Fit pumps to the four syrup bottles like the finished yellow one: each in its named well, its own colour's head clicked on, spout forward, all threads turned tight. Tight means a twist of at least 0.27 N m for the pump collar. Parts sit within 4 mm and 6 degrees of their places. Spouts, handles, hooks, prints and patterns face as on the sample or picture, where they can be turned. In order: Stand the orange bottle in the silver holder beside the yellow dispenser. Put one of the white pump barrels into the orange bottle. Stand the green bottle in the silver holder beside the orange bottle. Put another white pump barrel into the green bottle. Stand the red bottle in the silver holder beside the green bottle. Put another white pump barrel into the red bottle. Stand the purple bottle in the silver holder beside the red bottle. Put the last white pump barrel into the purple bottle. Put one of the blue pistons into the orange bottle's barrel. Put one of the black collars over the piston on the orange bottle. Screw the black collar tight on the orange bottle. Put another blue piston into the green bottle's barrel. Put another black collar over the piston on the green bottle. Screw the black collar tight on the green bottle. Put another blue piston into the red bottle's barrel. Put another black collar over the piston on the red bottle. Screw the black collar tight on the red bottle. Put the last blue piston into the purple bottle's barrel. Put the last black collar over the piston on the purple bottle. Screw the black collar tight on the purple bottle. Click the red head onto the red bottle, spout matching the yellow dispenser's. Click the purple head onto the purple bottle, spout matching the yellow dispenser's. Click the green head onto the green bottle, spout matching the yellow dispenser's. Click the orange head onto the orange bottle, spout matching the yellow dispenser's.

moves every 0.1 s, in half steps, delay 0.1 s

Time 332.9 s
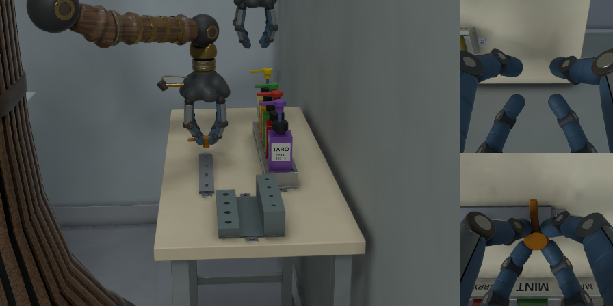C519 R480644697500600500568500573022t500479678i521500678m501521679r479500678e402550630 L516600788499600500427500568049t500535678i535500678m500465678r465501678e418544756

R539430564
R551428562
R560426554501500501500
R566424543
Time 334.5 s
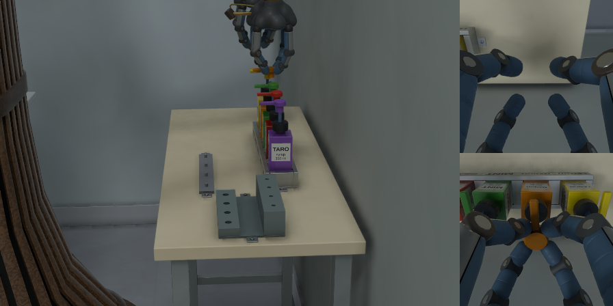C519 R523604716499600500568500573022t500479678i521500678m500521679r479500678e441532651 L516600788499600500427500568049t500535678i535500678m500465678r465501678e418545756

hold
R497500497
R497504497499504499500
R497506497499506499500
R496506498499506499500
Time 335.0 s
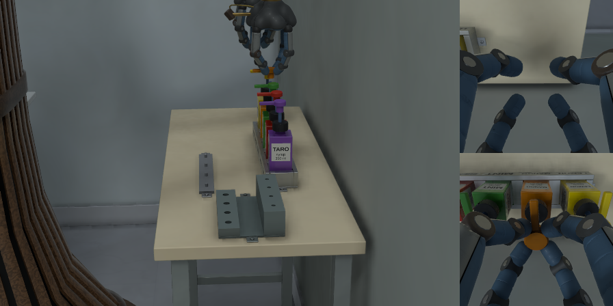C519 R523604716500600500569500572022t500479678i521500678m500521679r479500678e441532651 L516600788499600500427500568049t500535678i535500678m500465678r465501678e418545756

R496508498
R496508498
R497508497
R499508499
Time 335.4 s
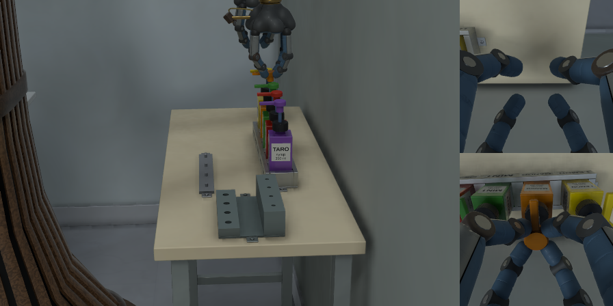C519 R523606716500600499571500570022t500479678i521500678m500521679r479500678e441533651 L516600788499600500427500568049t500535678i535500678m500465678r465501678e418545756

R499508499
R497510497
R496512496
R496516496
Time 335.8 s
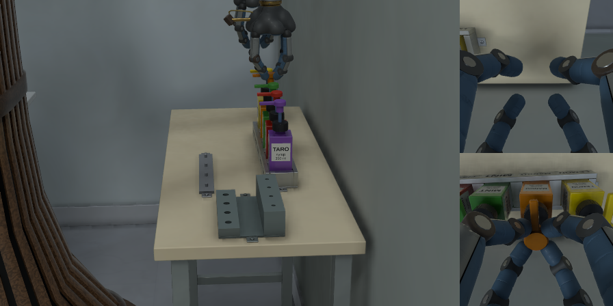C519 R523608716501600499571500570022t500479678i521500678m500521679r479500678e441532652 L516600788499600500427500569049t500535678i535500678m500465678r465501678e418545756

R497516497
R497518497
R496520496
R496524496i460500470m500457468r542500469
